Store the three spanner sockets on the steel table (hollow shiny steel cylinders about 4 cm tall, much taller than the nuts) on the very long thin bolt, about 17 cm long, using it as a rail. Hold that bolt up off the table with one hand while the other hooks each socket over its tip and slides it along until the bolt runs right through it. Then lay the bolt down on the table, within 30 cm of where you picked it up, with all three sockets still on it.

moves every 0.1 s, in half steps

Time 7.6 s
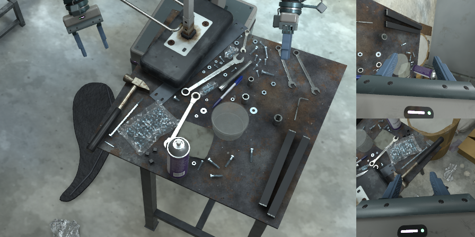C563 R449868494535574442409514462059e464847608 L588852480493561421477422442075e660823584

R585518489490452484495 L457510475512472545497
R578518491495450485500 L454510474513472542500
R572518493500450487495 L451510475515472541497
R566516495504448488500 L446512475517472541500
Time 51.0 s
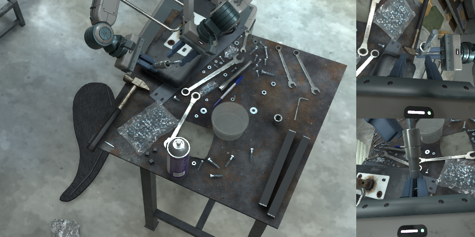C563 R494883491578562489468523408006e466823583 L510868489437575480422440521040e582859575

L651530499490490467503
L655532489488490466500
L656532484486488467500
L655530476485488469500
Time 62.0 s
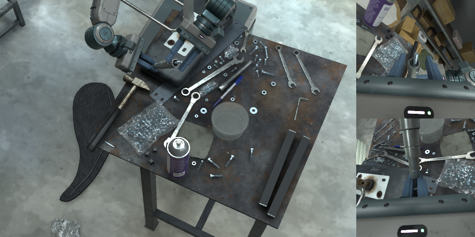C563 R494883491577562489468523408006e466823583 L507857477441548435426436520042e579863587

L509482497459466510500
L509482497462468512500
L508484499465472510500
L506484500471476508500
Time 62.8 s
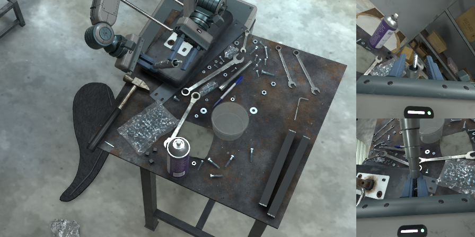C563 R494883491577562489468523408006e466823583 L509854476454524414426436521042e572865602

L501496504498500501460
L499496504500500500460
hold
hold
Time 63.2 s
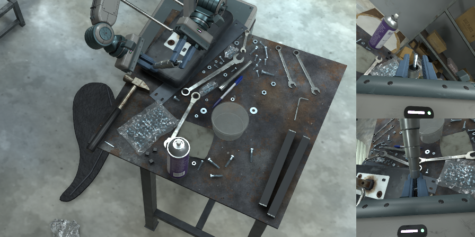C563 R494883491577562489468523408006e466823583 L509854476454524414426436521015e572865602

L499496503500500500474
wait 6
R499494504500500500539
hold
hold
hold
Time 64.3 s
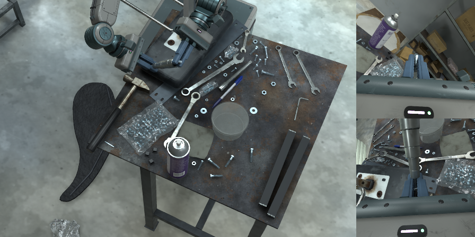C563 R494883491577563489468523408006e466823583 L509854476455525414426436521007e572865602

hold
hold
hold
hold
R490488508
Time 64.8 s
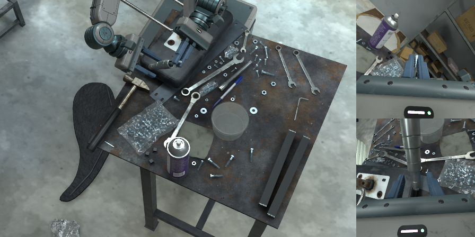C563 R494883491577562489468524408045e466823583 L509855476455525414426436521007e572865602

R472474510
R445454513
R421434518
R402426523 L498500501501500502500
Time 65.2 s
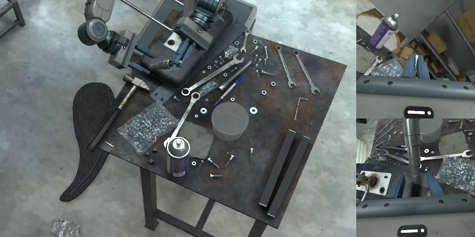C563 R488878492577563489468523408045e464825585 L509855476455525414426436521007e572865602

R391424528 L494506496506498506500
R384430533 L490516491514496510500
R385436539 L488524485520494514500
R389448540 L488530483527492516500
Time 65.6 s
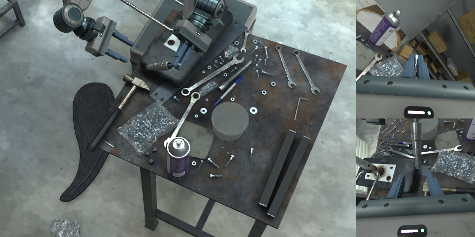C563 R471868496577563489468523408045e456828589 L508857474455527415428432516007e571865600

R403458539 L491532480531490516500
R428470530 L494530479536488517500
R459480521 L501530478540484517500
L507528478541482515500
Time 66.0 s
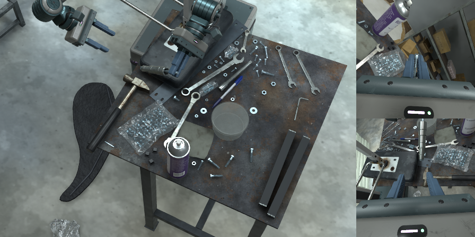C563 R458862501577562489468523408045e449829592 L506862471457538418434425500007e569864595

L513528478543478514500
L516524479542476510500
L519524481542474510500
L519524481541472509500
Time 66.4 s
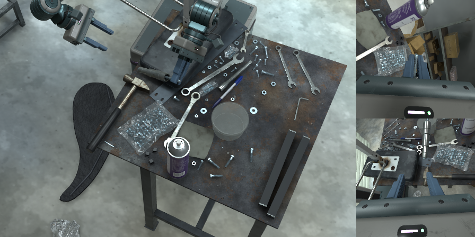C563 R457862501577562489468523408045e449830592 L508867467464554424440424475007e567862587

L519524482539470507500
L519524481539470507500
R501496502 L519524481536468506500
L517524481536468506500
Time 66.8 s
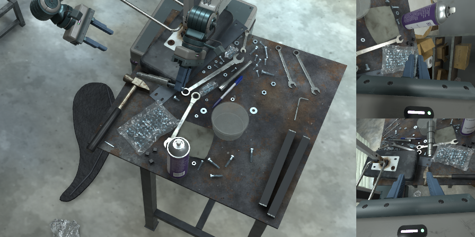C563 R457862501577562489468523408045e449830592 L511872463473568432448430451007e565859580

L515526482536466506500
L510526481534464507500
L508526482534464507500
L505526483532464507500
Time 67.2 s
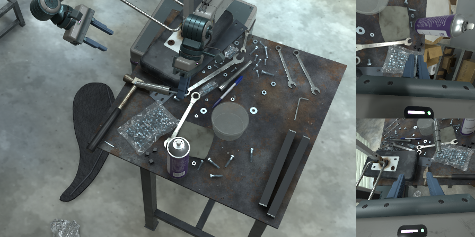C563 R457862501577562489468523408045e449829592 L513877460483579441460440430007e561855572

L501526485532464507500
L496526484531462508500
L493528486531462508500
L490528489530462506500
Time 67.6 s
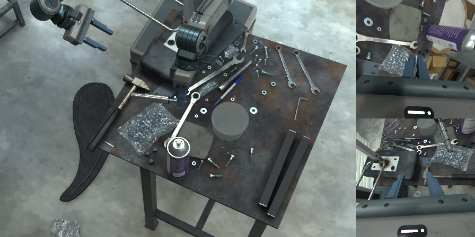C563 R457862501577562489468523408045e449829592 L513882457491588453478452415006e557850563

L485528493528462507500
L479528495528460507500
L476528498527460510500
L470528500527460510500
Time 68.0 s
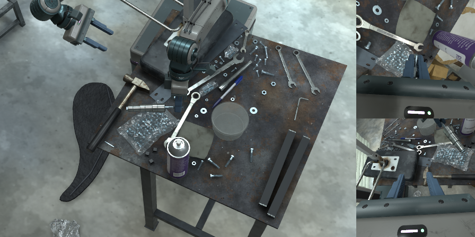C563 R457862501577562489468523408045e449829592 L510887455497594466498466406006e552844556

L468528505525460510500
L461528510525460510500
L459528515525458510500
L454528519524458513500
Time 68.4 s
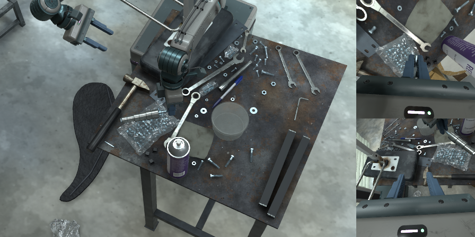C563 R457862501577562489468523408045e449829592 L505892456499598479520479404006e547836549

L451528524524458513500
L447526530522458513500
L444526533522458513500
L443524537520458514500
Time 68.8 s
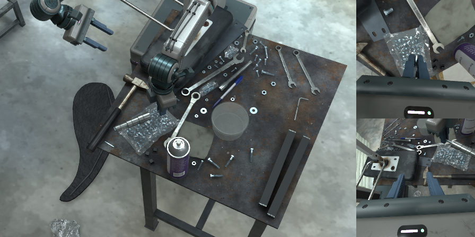C563 R457862501577562489468523408045e449830592 L497898460497600491542493409006e541829544

L442524540520458514500
L442524544520458514500
L440522545518458515500
L439522549518458515500
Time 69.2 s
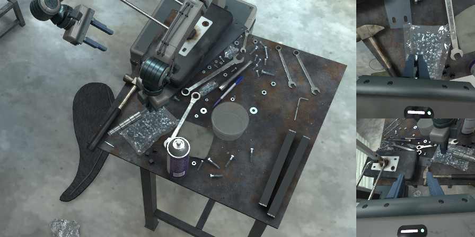C563 R457862501577562489468523408045e449830592 L488902465491600500561506421006e537822541

L441520549516458515500
L445518547516460515500
L450516545514464514500e473444478
L462518541511472513500e478450480
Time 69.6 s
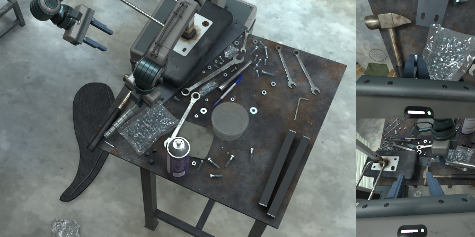C563 R457862501577562489468523408045e449830592 L479907472484598507576517437006e533815539

L479522535508480510500
L493520528
hold
L504502511499498503500
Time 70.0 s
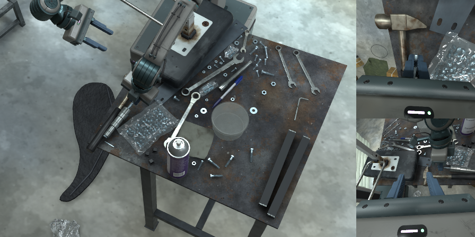C563 R457862501577562489468523408045e449829592 L476910476479597509580522445006e531812538

hold
hold
hold
hold
L503492508
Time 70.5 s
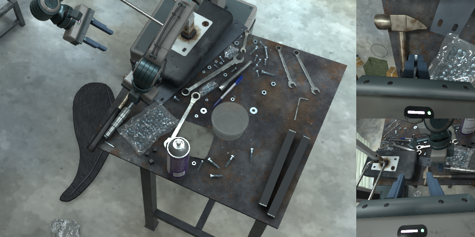C563 R457862501577562489468523408045e449829592 L476911476479597509581523445006e531813538

hold
hold
R503498501
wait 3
R501496504 L505502509e509528518
L508508512496500501500e517558530
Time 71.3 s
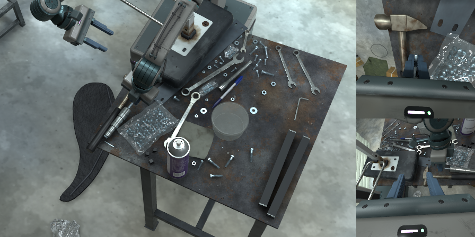C563 R457862501577562489468523408045e449829592 L476911476479597509581523445006e531813538

L512514515495500504500e520570537
L512512517e518554532
L511508513
L508506510496500501500
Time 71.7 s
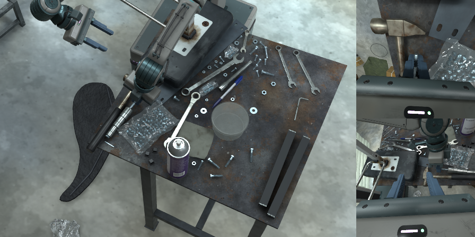C563 R457862501577562489468523408045e449829592 L477914478478597508580523445006e534823544

L507506508494500502500
L506506506494500502516
L505502507
L504498505
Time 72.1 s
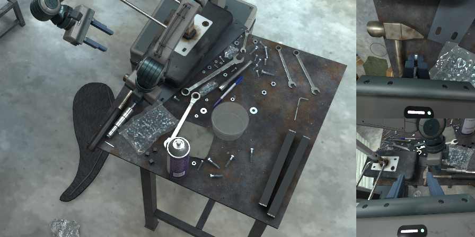C563 R457862501577562489468524408045e449829592 L477916478477597506580522444006e535827546

hold
hold
hold
hold
hold
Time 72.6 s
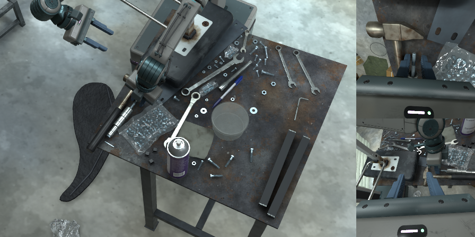C563 R457862501577562489468523408045e449829592 L478916478477597505580522444022e536827547

hold
hold
L505494507
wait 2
L504494505
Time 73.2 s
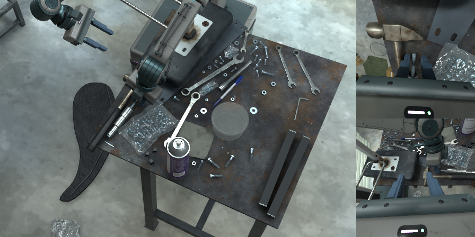C563 R457862501577562489468523408045e449829592 L478916479477597505580522444022e536828548

hold
hold
hold
L499484496
L493468488501500502500
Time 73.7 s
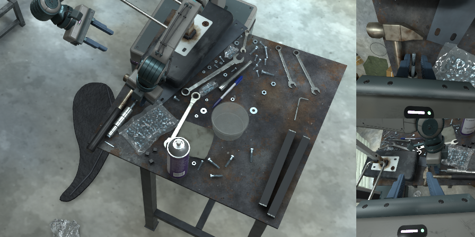C563 R457862501577562489468523408045e449829592 L478915478477597505580522444022e536828548

L494446472502498506500
L504428463504494511540
L531418457503492520540
L559414458502490529540
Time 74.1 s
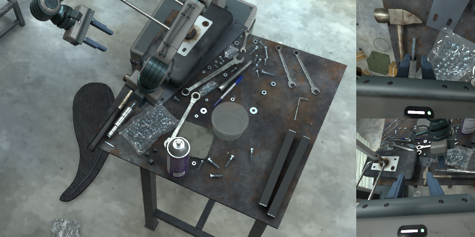C563 R457862501578562489468524408045e449829592 L478905472471595506580528447023e538826545

L584416468498492535540
L597420480495494538537
L589428494493498534500
L573438501494500530500
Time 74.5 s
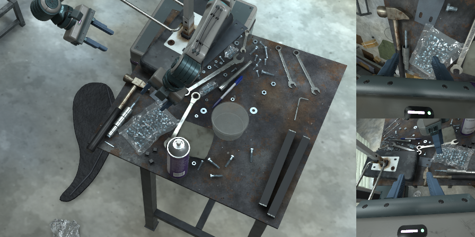C563 R458862501577562489468523408045e449829592 L492894468453588503575541449070e553839549

L544456505
L523474505
hold
L501494504501500502500
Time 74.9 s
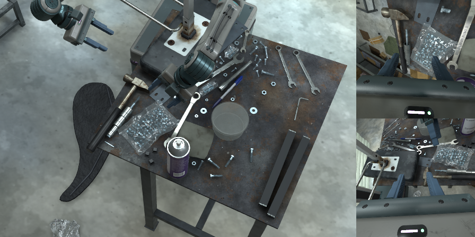C563 R457862501577562489468524408045e449829592 L496890468448585502573545448070e561843551

hold
hold
hold
hold
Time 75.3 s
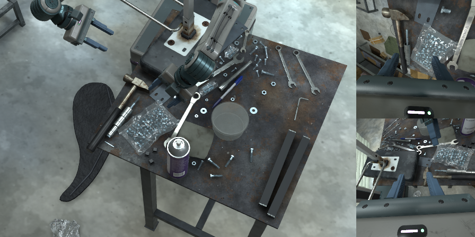C563 R458862501577562489468523408045e449829592 L496890468448585502572546448070e561843551

hold
hold
hold
hold
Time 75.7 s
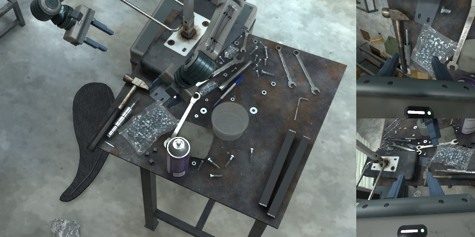C563 R458862501577562489468523408045e449829592 L496890468448585502572546448070e561843551

done
